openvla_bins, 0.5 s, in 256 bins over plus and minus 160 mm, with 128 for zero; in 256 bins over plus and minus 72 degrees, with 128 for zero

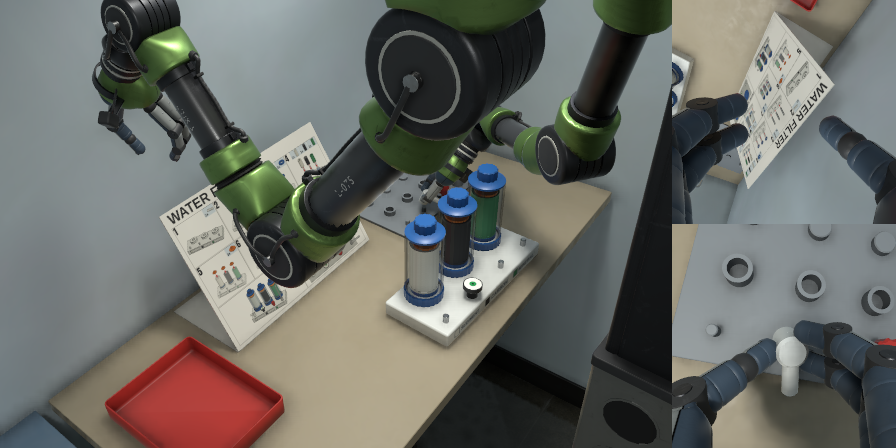R 213 -70 1585, -36 49 79, 42 -67 61, 10, tips 0 -12 144, 12 15 146, -12 16 146. L -275 -120 1044, 17 66 73, -95 -7 29, 49, tips 0 34 146, 12 -33 146, -12 -32 147. Base. Camera 1774, -6 -80 -60

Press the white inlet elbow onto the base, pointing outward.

112 102 79 154 74 93 0 128 128 128 128 128 128 128 128 128 128 128 128 128 128 128 101 128 128 128 128 128 128 128 128 128 128 128 128
